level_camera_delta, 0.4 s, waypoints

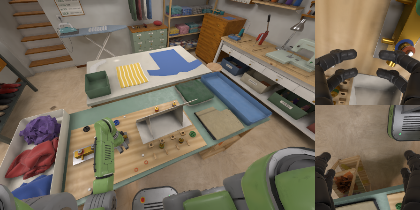R 485 670 47, 0 100 0, -99 0 -10, 126, tips 18 -74 147, 18 74 147, -18 74 147, -18 -74 147. L -227 740 292, 11 99 6, -56 1 83, 34, tips 18 25 131, 18 -25 131, -18 -25 131, -18 24 131. Base. Camera 828, 0 76 65, 100 0 0

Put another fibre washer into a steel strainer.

R500500499i500500500m500500500r500500500 L606539381492474511499t500500500i500500500m500500500r500500500 B500500500
